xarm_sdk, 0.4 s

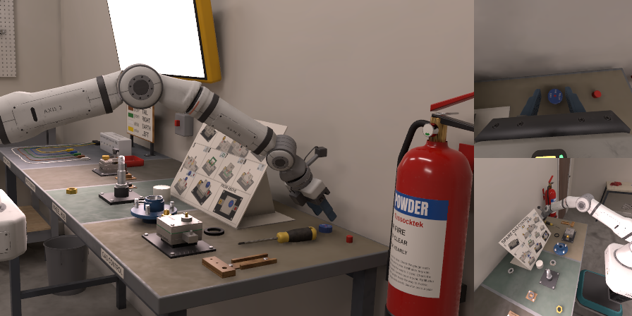R 880 -256 50, 65 0 -76, -1 -100 -1, 48. Camera -104 -1396 465, 52 83 -18, 85 -52 3
arm.set_servo_cartesian([880.1, -255.7, 49.7, -179.5, -40.9, -1.1])
arm.set_gripper_position(372)

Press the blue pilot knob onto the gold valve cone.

arm.set_servo_cartesian([884.0, -259.4, 22.3, -179.4, -41.5, -1.2])
